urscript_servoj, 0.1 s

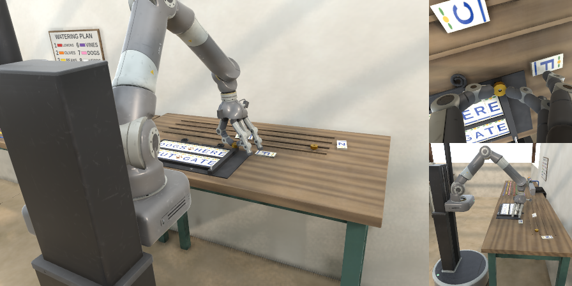R joints -20 36 -22 100 -7 57 88, 608 -2 890, -4 -11 -99, -30 -95 12, 20, tips 0 -24 158, 30 94 176, 0 20 159, -30 96 176. Torso joints 730. Base. Camera -440 -504 1382, 80 46 -38, 47 -88 -6
servoj([-0.3464, 0.6307, -0.3829, 1.7471, -0.1173, 0.9906, 1.5422])
rq_move(221)
set_thumb([0.000, -0.024, 0.158])
set_index([0.030, 0.094, 0.176])
set_middle([0.000, 0.020, 0.159])
set_ring([-0.030, 0.096, 0.176])
set_torso([0.730])
set_base([0.000, 0.000, 0.0000])

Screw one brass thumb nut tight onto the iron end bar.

servoj([-0.3977, 0.6780, -0.4823, 1.7056, -0.0228, 1.0823, 1.8976])
rq_move(246)
set_thumb([0.000, -0.006, 0.148])
set_middle([0.000, -0.007, 0.143])
set_ring([-0.030, 0.095, 0.176])
set_torso([0.731])
set_base([0.000, 0.000, 0.0002])
